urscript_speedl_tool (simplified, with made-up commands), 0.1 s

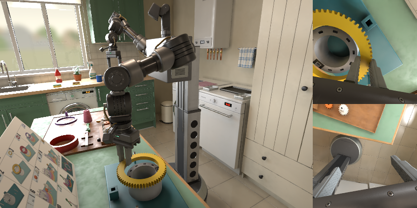R -317 136 1355, 0 100 0, -79 0 61, 110. L -124 376 536, 0 100 0, -86 -1 51, 20. Base. Camera 482, -1 31 95, 100 4 0

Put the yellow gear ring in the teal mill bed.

right: speedl(in_tool([0.000, 0.000, 0.000, 0.00, 0.00, 0.00]), a=5)
right: rq_move(0)
left: speedl(in_tool([-0.010, -0.014, 0.013, 0.00, 0.00, 0.00]), a=5)
left: rq_move(255)
set_base([0.000, 0.000, 0.00])
